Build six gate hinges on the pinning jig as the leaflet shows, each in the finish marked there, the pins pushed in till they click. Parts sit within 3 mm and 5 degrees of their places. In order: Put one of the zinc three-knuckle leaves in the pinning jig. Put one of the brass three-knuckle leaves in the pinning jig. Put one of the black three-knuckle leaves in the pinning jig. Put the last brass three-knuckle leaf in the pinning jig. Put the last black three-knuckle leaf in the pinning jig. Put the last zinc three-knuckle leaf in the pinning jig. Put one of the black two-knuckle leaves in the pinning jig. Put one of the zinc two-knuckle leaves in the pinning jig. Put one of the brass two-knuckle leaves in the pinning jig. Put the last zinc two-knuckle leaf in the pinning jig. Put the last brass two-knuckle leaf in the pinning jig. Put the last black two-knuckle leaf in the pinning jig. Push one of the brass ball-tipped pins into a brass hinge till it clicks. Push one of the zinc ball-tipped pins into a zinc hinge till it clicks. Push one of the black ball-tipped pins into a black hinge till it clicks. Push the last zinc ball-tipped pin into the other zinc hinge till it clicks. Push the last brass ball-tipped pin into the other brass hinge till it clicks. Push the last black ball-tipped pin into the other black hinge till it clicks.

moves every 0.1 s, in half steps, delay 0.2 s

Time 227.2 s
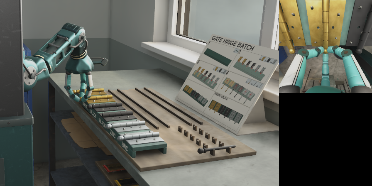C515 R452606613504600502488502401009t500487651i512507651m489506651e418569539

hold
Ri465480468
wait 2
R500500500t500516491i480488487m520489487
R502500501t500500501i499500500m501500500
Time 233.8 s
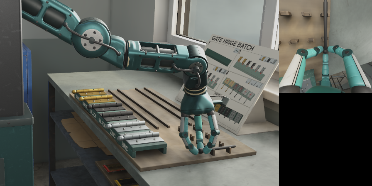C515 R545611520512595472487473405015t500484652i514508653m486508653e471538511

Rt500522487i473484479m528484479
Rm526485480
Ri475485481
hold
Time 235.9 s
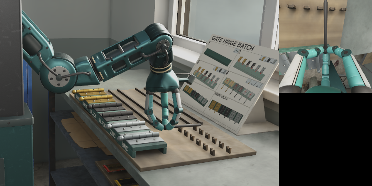C515 R518599530511597480487481403009t500487651i511506651m489506651e449562512

R396500540509500505500
R393500540509500505500
R395500541509500505500
R395500541510500503500
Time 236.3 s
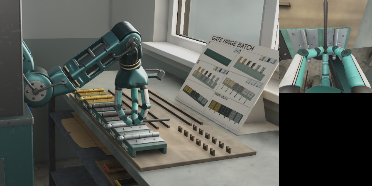C515 R494598539508599487487488402009t500487651i511506651m489506651e430573512

R396500540510502503500
R395500538509500505500
R395500538509500505500
R400500538510500503500
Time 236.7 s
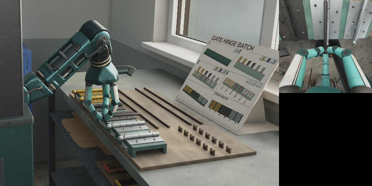C515 R472598548507600494487494401009t500487651i511506651m489506651e415578510

R412500532509500505500
R427504526507500503500
R448516520
R466530514504500501500
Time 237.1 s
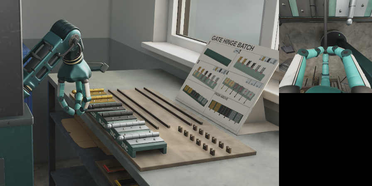C515 R452598555504600499487500401009t500487651i511506651m489506651e404580506

R484534507
R495530503502500501500
R500518500
Rt500523485i472482476m528483477
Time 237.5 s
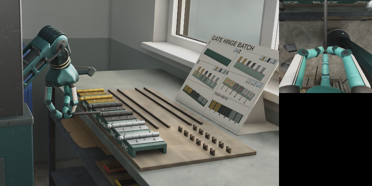C515 R446604558504600502487502401009t500487651i511506651m489506651e398580502

Rt500520488i476484481m524485482
Ri476484481m524485482
Ri475484481m524485482
Ri475484481m524485482
R500500500i475484481m524485482
Ri475484481m524485482
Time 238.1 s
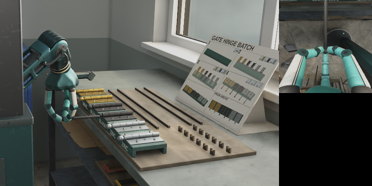C515 R446606558503600502487502401009t500487651i511506651m489506651e398580502

Ri475484481m524485482
R503500500500498500500i475484481m524485482
R506500499i475484481m524485482
R510500503501498498500i475484481m524485482
R513500506i475484481m524485482
R515498507i475484481m524485482
R513498506i475484481m524485482
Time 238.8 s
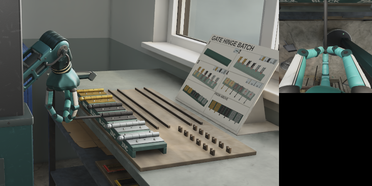C515 R448606558504600502488503401009t500487651i511506651m489506651e399580503

R510500503i475484481m524485482
Ri475484481m524485482
Ri475484481m524485482
Ri475484480m524485482
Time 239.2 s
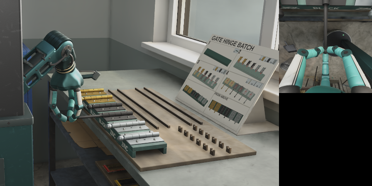C515 R450606559504600502488503401009t500487651i511506651m489506651e400580504

R500498500i475484480m524485482
R507498503i476484481m524485483
R519500508i476484481m524485483
R536500516i476484480m524485482
R549500522i476484481m524485482
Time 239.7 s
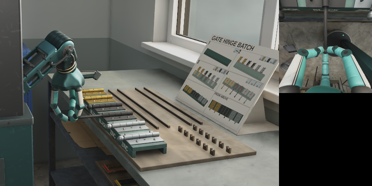C515 R452606559504600502488503401009t500487651i511506651m489506651e402580505

R555500524i476484481m524485482
R556500522i476484481m524485482
R558498524t500521487i474483479m526484480
R561496526t500523485i470483475m531482474
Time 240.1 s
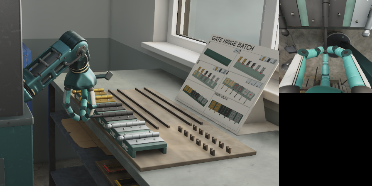C515 R461606563502600501489502401009t500487651i511506651m488507651e410579511

R557498525t500526482i467481471m534480470
R548498520t500527481i466480469m535480468
R537498517m535480469
R530498514t500527482
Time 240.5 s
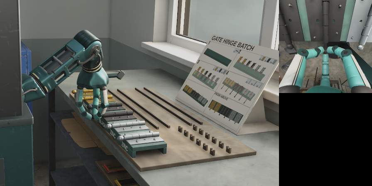C515 R470606567503600501489502401009t500487650i511506651m489507651e417577515

R521498509
hold
R509498505
R502498501
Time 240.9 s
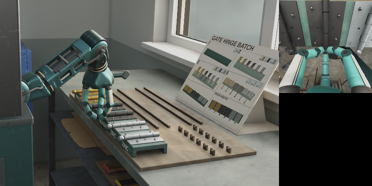C515 R472606568503600502489502401009t500487650i511506651m489507651e419576516

R496498499
R493498499
R493500497
R494500498t500523486i471483476m529483477
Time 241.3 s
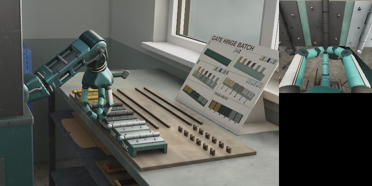C515 R471606568504600502488503401009t500487651i511506651m489506651e418577515

Rt500521488i473484479m527485480
Rt500524485i470482475m530483476
Rt500527483i467481471m533481472
Rt500528481i466480469m534480470
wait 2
R500500500t500515492i481489487m519489487
R502500501t500500501i499500500m501500500
Rt500499500i501500500m499500500
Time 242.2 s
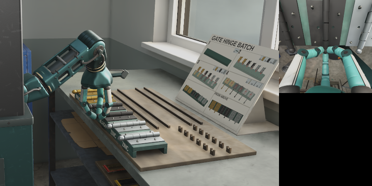C515 R471606568504600502488503401009t500487651i511506651m489506651e417577515

Rt500499500i501501500m499500500
Rt500499499i501501499m499501499
R500498500t500498499i501501499m499501499
R498490499t500497499i502501499m498501499
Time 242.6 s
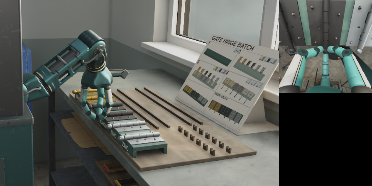C515 R471606568504600502488503401014t500485652i513508652m487507652e418577515

R494480498i502501500m498501500
R493466497t500498501i503502501m497502501
R491456495t500498501m497502501
R485454493t500498501i502501501
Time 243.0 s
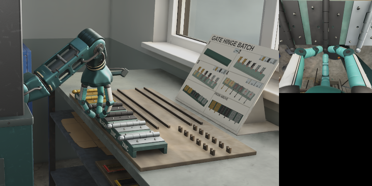C515 R470603568504600502488503401019t500481651i515509651m485509651e418577516

R476454491i502501501m498501501
R464452487
R461452484
R467462486
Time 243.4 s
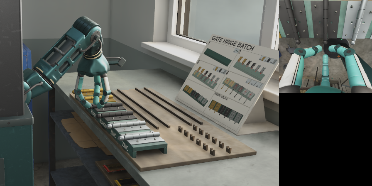C515 R467594566504600502489503401024t500480652i518510652m482510652e419576517

R479476491
R491488495
hold
hold
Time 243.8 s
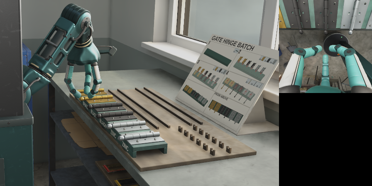C515 R461587564504600503488503401025t500479652i518510652m482510653e419576517

hold
hold
hold
hold
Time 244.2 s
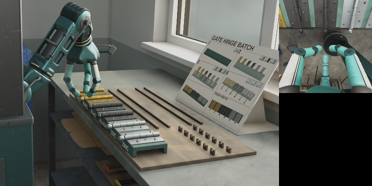C515 R461586563504600502488503401025t500479652i518510652m482510653e419576517

hold
hold
hold
hold
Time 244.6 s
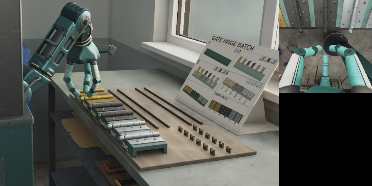C515 R461586563504600502488503401025t500479652i518510652m482510653e419576517

hold
hold
hold
hold
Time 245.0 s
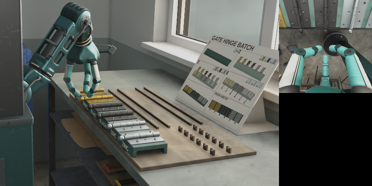C515 R461586563504600502488503401025t500479652i518510652m482510653e419576517

done
